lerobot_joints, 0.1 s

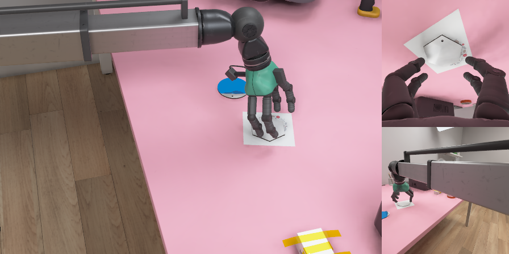R joints -37 203 203 -13 -72 -52, 848 536 34, 37 1 -93, -1 100 0, 79, tips 18 -48 147, 18 47 147, -18 47 147, -18 -47 147. Torso joints 692. Camera 1175 -428 976, -36 62 -70, 86 50 1
{"j1.pos": -37.1, "j2.pos": 202.6, "j3.pos": 202.6, "j4.pos": -13.3, "j5.pos": -72.5, "j6.pos": -51.6, "grip.pos": 63, "thumb_x.pos": 18.4, "thumb_y.pos": -47.8, "thumb_z.pos": 146.7, "index_x.pos": 18.4, "index_y.pos": 47.5, "index_z.pos": 146.8, "middle_x.pos": -18.4, "middle_y.pos": 47.2, "middle_z.pos": 146.7, "ring_x.pos": -18.4, "ring_y.pos": -47.2, "ring_z.pos": 146.7, "t1.pos": 692.5}

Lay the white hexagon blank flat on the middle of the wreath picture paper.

{"j1.pos": -37.2, "j2.pos": 201.6, "j3.pos": 201.6, "j4.pos": -13.7, "j5.pos": -72.1, "j6.pos": -51.4, "grip.pos": 63, "thumb_x.pos": 18.3, "thumb_y.pos": -47.6, "thumb_z.pos": 146.7, "index_x.pos": 18.4, "index_y.pos": 48.6, "index_z.pos": 146.5, "middle_x.pos": -18.4, "middle_y.pos": 47.2, "middle_z.pos": 146.4, "ring_x.pos": -18.4, "ring_y.pos": -47.2, "ring_z.pos": 146.4, "t1.pos": 720.4}
